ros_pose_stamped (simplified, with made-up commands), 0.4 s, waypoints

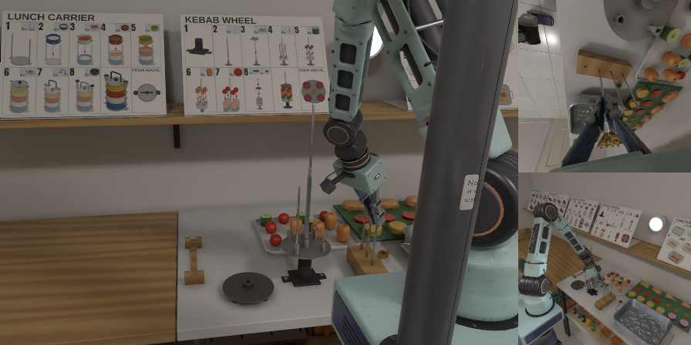R 453 -80 177, 21 -45 -87, 90 43 0, 4. Base. Camera -401 375 603, 93 -18 -32, -19 -98 1
pose: {position: {x: 0.4531, y: -0.0803, z: 0.1767}, orientation: {x: 0.515, y: 0.817, z: -0.140, w: 0.218}}
gripper: {position: 0.0037}
base: {forward: 0.0000, left: 0.0000, turn_left: 0.000}

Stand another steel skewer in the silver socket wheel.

pose: {position: {x: 0.4444, y: -0.0382, z: 0.2592}, orientation: {x: 0.477, y: 0.824, z: -0.155, w: 0.265}}
gripper: {position: 0.0000}
base: {forward: 0.0000, left: 0.0002, turn_left: 0.000}
